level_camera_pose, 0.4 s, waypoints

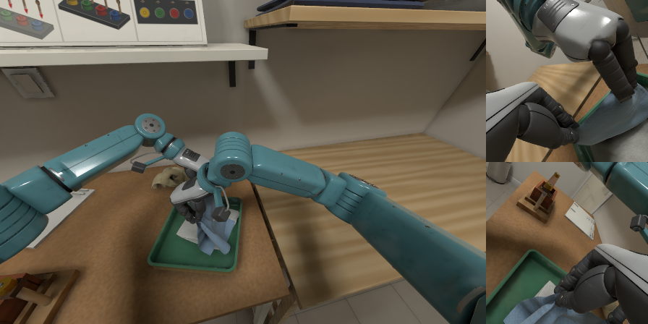R -124 364 236, 0 100 0, -98 0 20, 0, tips 12 39 125, 21 48 125, 3 49 125. L -106 366 336, 16 99 -2, -98 16 15, 0, tips 13 -40 125, 21 -51 126, 4 -50 125. Base. Head -12 38. Camera 502, 0 62 79, 100 0 0
R469591309500600500402500520000t500500500i500500500m500500500 L474592334516599498402516515000t500500500i500500500m500500500 B500500500 E500500

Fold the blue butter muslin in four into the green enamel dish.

R477585308500600499402500520000t506533484i497479489m502492495 L480587333516599498402516515000t505467484i498522489m501510494 B500499500 E499500
